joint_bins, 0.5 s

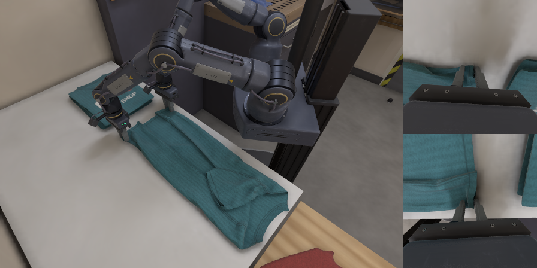R joints -20 69 5 84 -29 41 -8, 468 36 15, -7 5 -100, 82 -57 -8, 22. L joints 1 70 -9 57 -18 57 -119, 612 237 15, -7 5 -100, 81 -58 -8, 24. Torso joints 571. Base. Camera 202 821 756, 9 -65 -75, -99 -15 0

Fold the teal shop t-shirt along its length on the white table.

127 127 128 130 128 127 129 28 129 125 128 134 128 126 128 29 128 128 128 128
